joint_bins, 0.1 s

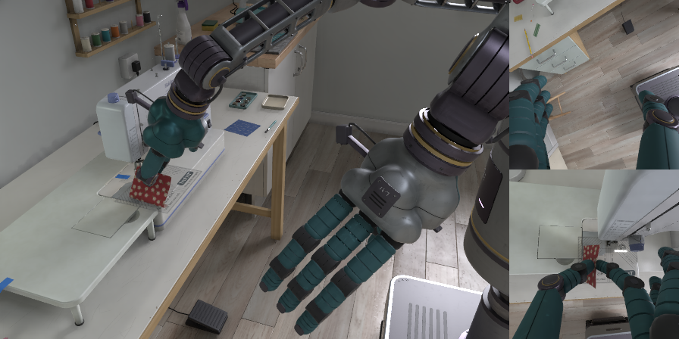R joints -17 85 37 51 89 -64 -22, 924 256 904, 49 -11 -86, -1 -99 12, 0, tips 0 -14 233, 37 145 221, 0 13 236, -37 144 221. L joints 20 5 -25 137 32 9 -17, 446 505 987, 39 0 -92, -43 -88 -18, 202, tips 0 120 232, 37 -117 235, 0 -116 235, -37 -117 234. Torso joints 119. Camera 408 1013 1472, 28 -80 -53, -95 -33 0

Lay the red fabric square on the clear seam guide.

131 127 126 133 126 131 131 0 128 128 128 128 128 128 128 128 128 128 128 128 128 128 128 128 128 128 128 255 128 128 128 128 128 128 128 128 128 128 128 128 128
